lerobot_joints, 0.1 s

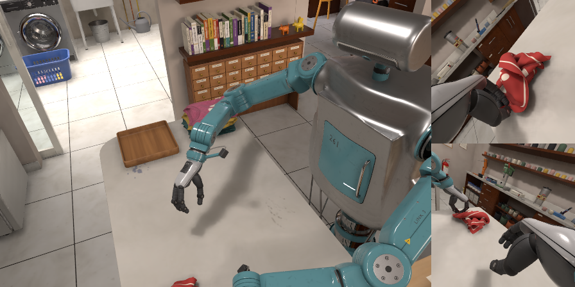R joints 56 45 -54 100 55 -49 37, 570 -153 122, 4 37 -93, 96 25 14, 39, tips 15 20 125, 22 74 125, 4 74 125. L joints 63 17 -55 51 48 -49 5, 672 163 15, 0 0 -100, -93 36 0, 3, tips 16 -42 120, 21 -58 123, 4 -62 123. Torso joints 302. Base. Camera 757 537 899, -30 -73 -61, -90 43 -7
{"right_j1.pos": 55.6, "right_j2.pos": 44.9, "right_j3.pos": -54.3, "right_j4.pos": 99.8, "right_j5.pos": 54.7, "right_j6.pos": -49.3, "right_j7.pos": 37.4, "right_grip.pos": 41, "right_thumb_x.pos": 14.6, "right_thumb_y.pos": 19.9, "right_thumb_z.pos": 124.6, "right_index_x.pos": 21.5, "right_index_y.pos": 74.2, "right_index_z.pos": 125.2, "right_middle_x.pos": 4.1, "right_middle_y.pos": 74.1, "right_middle_z.pos": 125.5, "left_j1.pos": 63.4, "left_j2.pos": 17.4, "left_j3.pos": -54.9, "left_j4.pos": 50.5, "left_j5.pos": 48.3, "left_j6.pos": -48.8, "left_j7.pos": 4.5, "left_grip.pos": 3, "left_thumb_x.pos": 16.5, "left_thumb_y.pos": -42.1, "left_thumb_z.pos": 120.2, "left_index_x.pos": 20.9, "left_index_y.pos": -58.1, "left_index_z.pos": 122.7, "left_middle_x.pos": 4.3, "left_middle_y.pos": -61.6, "left_middle_z.pos": 123.3, "t1.pos": 302.4, "forward.pos": 0.0, "left.pos": 0.0, "turn_left.pos": 0.0}

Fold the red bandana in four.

{"right_j1.pos": 55.6, "right_j2.pos": 44.9, "right_j3.pos": -54.3, "right_j4.pos": 99.7, "right_j5.pos": 54.7, "right_j6.pos": -49.3, "right_j7.pos": 37.4, "right_grip.pos": 41, "right_thumb_x.pos": 14.7, "right_thumb_y.pos": 19.7, "right_thumb_z.pos": 124.6, "right_index_x.pos": 21.5, "right_index_y.pos": 74.3, "right_index_z.pos": 125.2, "right_middle_x.pos": 4.1, "right_middle_y.pos": 74.2, "right_middle_z.pos": 125.5, "left_j1.pos": 63.5, "left_j2.pos": 17.0, "left_j3.pos": -54.9, "left_j4.pos": 49.3, "left_j5.pos": 48.6, "left_j6.pos": -48.4, "left_j7.pos": 3.8, "left_grip.pos": 0, "left_thumb_x.pos": 16.4, "left_thumb_y.pos": -45.2, "left_thumb_z.pos": 119.8, "left_index_x.pos": 20.8, "left_index_y.pos": -54.2, "left_index_z.pos": 121.9, "left_middle_x.pos": 4.3, "left_middle_y.pos": -59.2, "left_middle_z.pos": 123.2, "t1.pos": 302.2, "forward.pos": 0.0, "left.pos": -0.1, "turn_left.pos": 0.0}
